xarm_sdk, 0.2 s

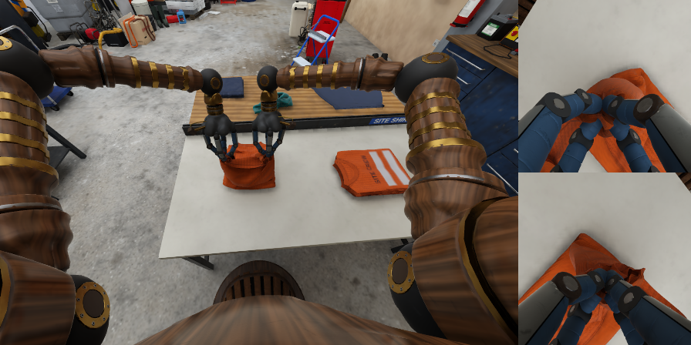R 609 -94 246, -35 -1 -94, 4 100 -2, 5, tips 0 -7 180, 6 4 182, -6 18 179, -17 0 175. L 607 104 245, -35 -1 -94, 4 100 -3, 5, tips 0 9 179, 14 -3 179, -1 -15 176, -16 -1 175. Base. Head -5 55. Camera 111 -6 815, 57 -5 -82, -9 -100 0
right.set_servo_cartesian([609.5, -93.6, 245.9, -178.6, -20.4, 177.4])
right.set_gripper_position(20)
right.move_thumb(0.0, -6.7, 180.0)
right.move_index(5.8, 3.8, 181.9)
right.move_middle(-5.7, 17.6, 178.8)
right.move_ring(-17.1, 0.5, 175.4)
left.set_servo_cartesian([607.2, 104.3, 245.4, -178.5, -20.3, 177.2])
left.set_gripper_position(22)
left.move_thumb(0.0, 9.1, 178.9)
left.move_index(13.6, -3.4, 179.1)
left.move_middle(-1.1, -15.5, 176.1)
left.move_ring(-15.7, -0.8, 174.8)
base.move(0.0, 0.0, 0.0)
head.move(-5.0, 54.9)

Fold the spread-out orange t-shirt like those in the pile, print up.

right.set_servo_cartesian([649.0, -94.4, 231.9, -178.5, -19.9, 177.3])
right.set_gripper_position(0)
right.move_thumb(0.0, 26.1, 155.1)
right.move_index(-45.5, 0.1, 140.8)
right.move_middle(0.4, -25.8, 145.0)
right.move_ring(18.1, 0.3, 148.8)
left.set_servo_cartesian([646.7, 103.0, 231.3, -178.6, -20.0, 177.3])
left.set_gripper_position(0)
left.move_thumb(0.0, -21.8, 155.6)
left.move_index(-30.1, 0.1, 143.3)
left.move_middle(-0.2, 20.5, 147.8)
left.move_ring(17.4, -0.5, 150.3)
head.move(-5.1, 55.0)
